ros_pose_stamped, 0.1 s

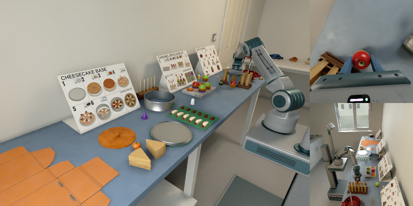R 484 -459 50, -1 0 -100, 73 68 -1, 52. Base. Camera 0 1135 544, 58 -70 -42, -76 -65 3
pose: {position: {x: 0.4836, y: -0.4593, z: 0.0500}, orientation: {x: -0.399, y: -0.917, z: 0.003, w: 0.003}}
gripper: {position: 0.0517}
base: {forward: 0.0000, left: 0.0000, turn_left: 0.000}

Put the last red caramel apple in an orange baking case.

pose: {position: {x: 0.5130, y: -0.4370, z: 0.0737}, orientation: {x: -0.399, y: -0.917, z: 0.002, w: 0.003}}
gripper: {position: 0.0421}
